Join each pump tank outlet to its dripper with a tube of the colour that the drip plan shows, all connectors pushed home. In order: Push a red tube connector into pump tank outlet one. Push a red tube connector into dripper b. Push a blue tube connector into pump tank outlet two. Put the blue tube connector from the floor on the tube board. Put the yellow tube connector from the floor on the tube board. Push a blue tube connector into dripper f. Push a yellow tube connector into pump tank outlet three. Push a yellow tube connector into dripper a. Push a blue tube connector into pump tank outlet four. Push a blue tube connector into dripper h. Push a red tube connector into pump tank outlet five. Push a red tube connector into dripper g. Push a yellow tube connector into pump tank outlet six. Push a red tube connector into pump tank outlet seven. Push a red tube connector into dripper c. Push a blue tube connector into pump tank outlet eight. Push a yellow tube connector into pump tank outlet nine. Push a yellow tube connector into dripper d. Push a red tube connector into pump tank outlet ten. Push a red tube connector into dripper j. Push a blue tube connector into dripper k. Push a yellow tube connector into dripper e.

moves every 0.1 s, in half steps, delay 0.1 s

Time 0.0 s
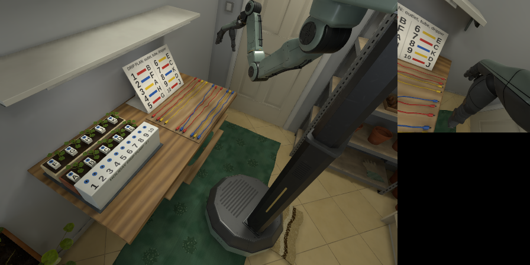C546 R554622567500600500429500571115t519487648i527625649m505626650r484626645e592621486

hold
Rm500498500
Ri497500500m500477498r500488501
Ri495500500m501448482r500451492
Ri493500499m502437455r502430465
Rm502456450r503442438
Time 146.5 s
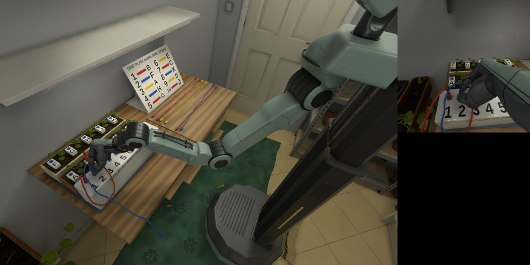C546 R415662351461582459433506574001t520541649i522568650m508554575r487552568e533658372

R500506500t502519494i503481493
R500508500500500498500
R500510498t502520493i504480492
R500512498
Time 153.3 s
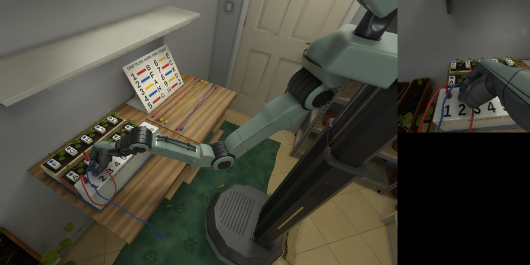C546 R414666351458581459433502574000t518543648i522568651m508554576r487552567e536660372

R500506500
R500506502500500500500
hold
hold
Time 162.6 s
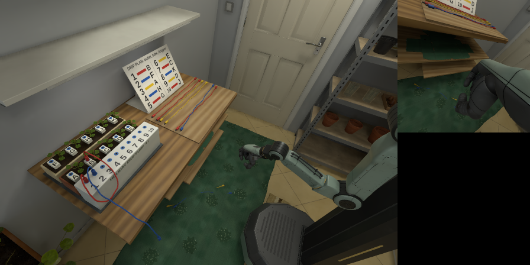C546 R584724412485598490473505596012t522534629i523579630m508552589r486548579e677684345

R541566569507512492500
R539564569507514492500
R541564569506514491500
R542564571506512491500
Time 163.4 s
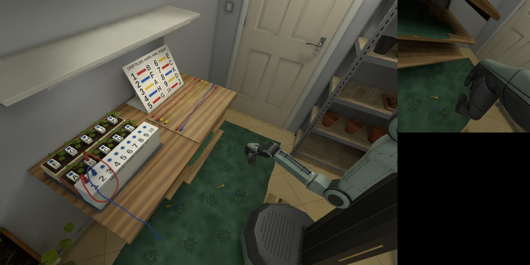C546 R605754442495600497492503600013t522534629i523579630m508552589r487548580e668684350

R536560566506512491500
R523536542505506495500
hold
hold
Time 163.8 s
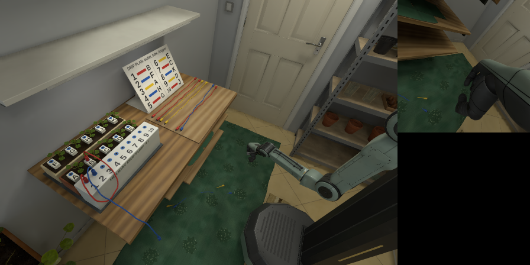C546 R611764453500600499499501600013t522534629i523579630m508552589r487548580e664684355

hold
hold
hold
R498500502
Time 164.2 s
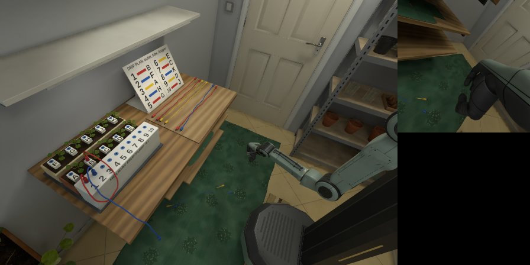C546 R611764453500600500499500600013t522534629i523579630m508552589r487548580e664684355

hold
hold
R498500500
hold
hold
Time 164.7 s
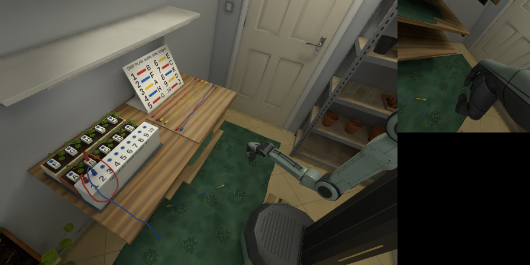C546 R611764453500600500499500600013t522534629i523579630m508552589r487548580e664684356

R500502500
R500508500e500510500
R500518500e500520500
R500528500e500530500
R500536500e500536500
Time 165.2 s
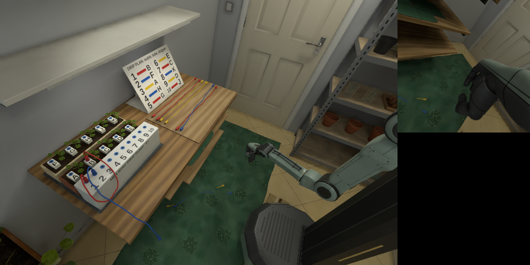C546 R611767453500600500499500600013t522534629i523579630m508552589r487548580e664688356

R500544500e498540500
R500550500e498540502
R500548500e498540502
R500540500e500540500
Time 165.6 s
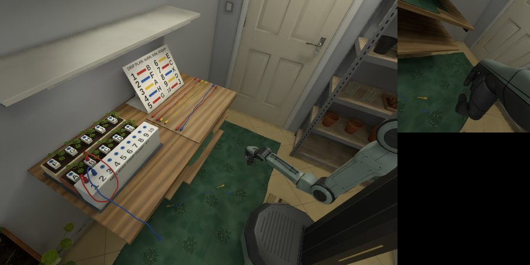C546 R611778453500600500499500600013t522534629i523579630m508552589r487548580e664697356

R500538500e500540500
R500540500e500540500
R500538500e500540500
R500538500e500540500
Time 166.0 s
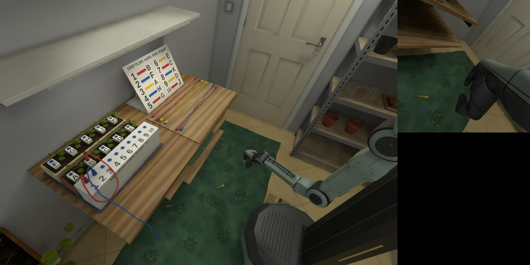C546 R611787454500600500499500600013t522534629i523579630m508552589r487548580e664706356

R502538500e500540500
R500540500e500540500
R500538500e500540500
R500538500e500540500
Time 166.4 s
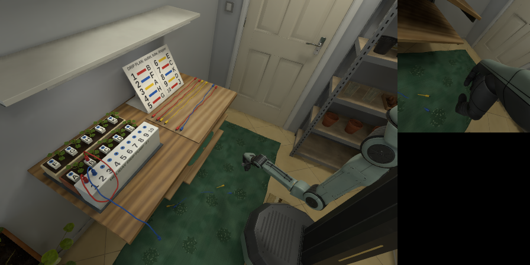C546 R611795454500600500499500600013t522534629i523579630m508552589r487548580e664715356

R500540500e500540500
R500542500e500540500
R500540500e500540500
R500538500e500540500
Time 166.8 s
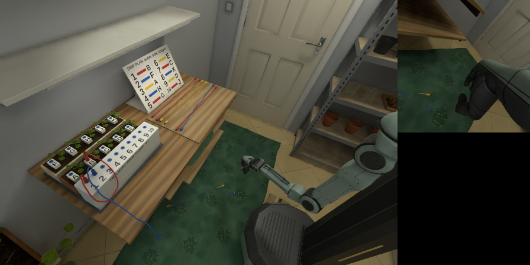C546 R611804454500600500499500600013t522534629i523579630m508552589r487548580e664724356

R500538500e500540500
R500538500e500540500
R500540500e500540500
R500540500e500540500
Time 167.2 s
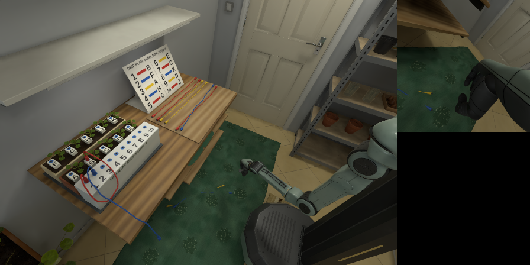C546 R611813454500600500499500600013t522534629i523579630m508552589r487548580e664733356

R500536500e500540500
R500528500e502540498
R500520500e502532498
R500512500e500518500
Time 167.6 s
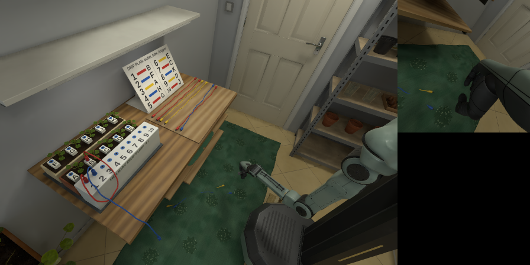C546 R611820454500600500499500600013t522534629i523579630m508552589r487548580e664741356

hold
hold
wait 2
R500502500
R500510500e500508500
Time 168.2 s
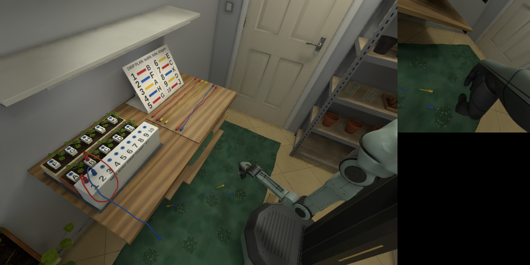C546 R611821454500600500499500600013t522534629i523579630m508552589r487548580e664742356

R500520500e500520500
R500530500e500530500
R500536500e500536500
R500544500e498540500
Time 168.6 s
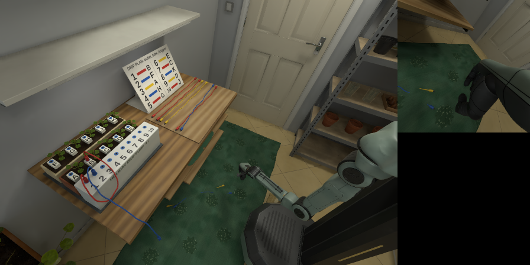C546 R611827454500600500499500600013t522534629i523579630m508552589r487548580e664748356

R500550500e498540502
R500548500e498540502
R500542500e500540500
R500538500e500540500
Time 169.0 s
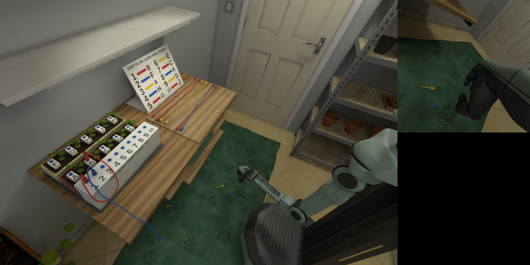C546 R611837454500600500499500600013t522534629i523579630m508552589r487548580e663757356

R500536500e500540498
R500538500e500540500
R500542500e500540500
R500540500e500540500
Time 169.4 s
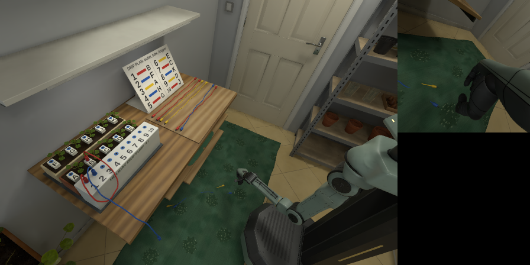C546 R611846454500600500499500600013t522534629i523579630m508552589r487548580e663766356

R500540500e500540500
R500538500e500540500
R500540500e500540500
R500540500e500540500
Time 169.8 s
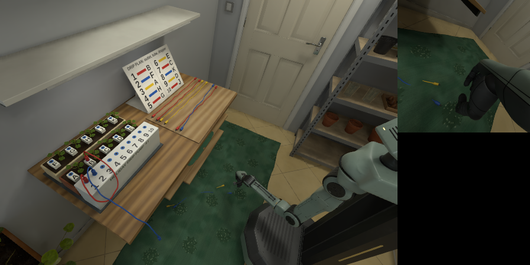C546 R611855454500600500499500600013t522534629i523579630m508552589r487548580e663775356

R500538500e500540500
R500536500e500540500
R502542498e500540500
R500540500e500540500
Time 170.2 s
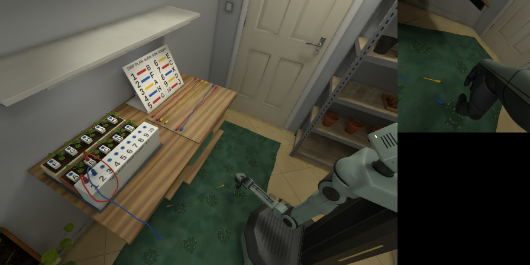C546 R611864454500600500499500600013t522534629i523579630m508552589r487548580e664784356

R500540500e500540500
R500538500e500540500
R500540500e500540500
R500538500e500540500
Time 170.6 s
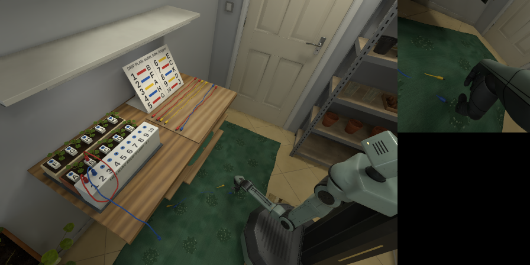C546 R611873454500600500499500600013t522534629i523579630m508552589r487548580e664793356

R500530500e502540498
R500520500e502534498
R500512500e500518500
R500504500
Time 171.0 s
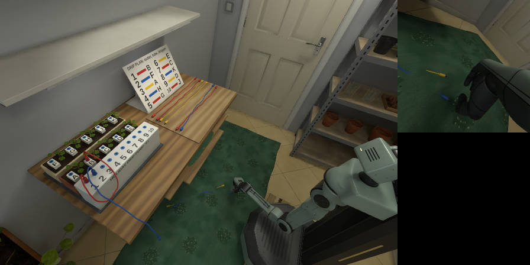C546 R611879454500600500499500600013t522534629i523579630m508552589r487548580e664800355

hold
hold
hold
R502524500500502500500
R504546499
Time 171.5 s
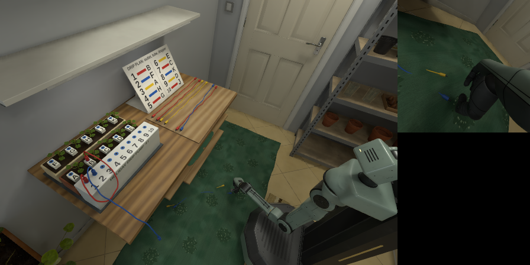C546 R611879454500600500499500600013t522534629i523579630m508552589r487548580e664799356

R505552497
R505550497
R505552497500502500500
R506548499
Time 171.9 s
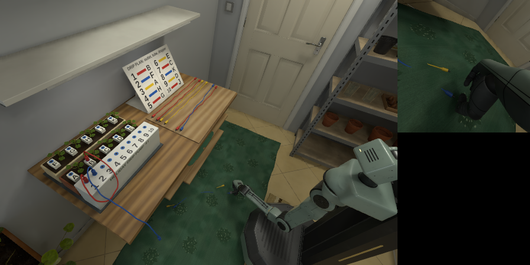C546 R612891453500600500500500600013t522534629i523579630m508552589r487548580e661799359

R504528499
hold
R500500500
hold
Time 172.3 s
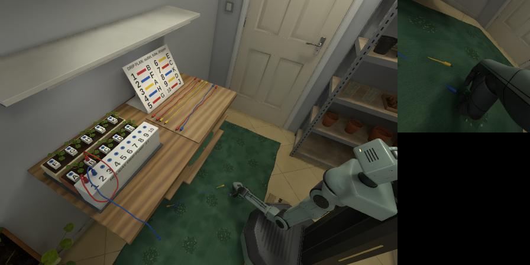C546 R613896453500600500500500600013t522534629i523579630m508552589r487548580e661799360

hold
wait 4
R488514501
R482520500
R490510500502500500500
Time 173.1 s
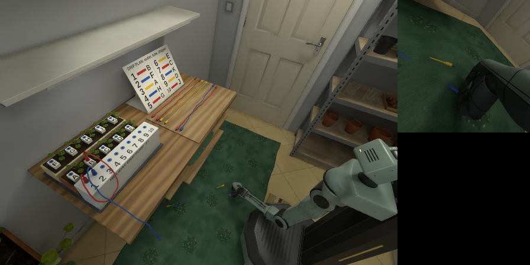C546 R610899453500600500500500600013t522534629i523579630m508552589r487548580e659799362

R498502500
hold
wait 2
R500502500
Re495486507
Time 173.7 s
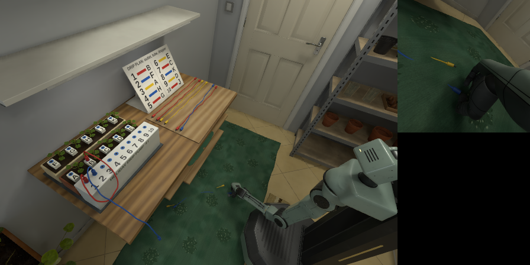C546 R610899453500600501500499600013t522534629i523579630m508552589r487548580e659799363

Re490474512
R500500500e487466517
Re486464519
Re484462522
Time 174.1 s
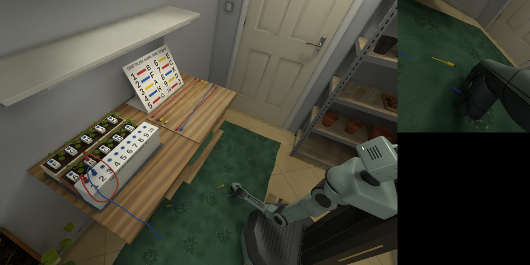C546 R610899453500600501500499600013t522534629i523579630m508552589r487548580e656792366

Re484464522
R500498500e486468519
Re489476515
hold
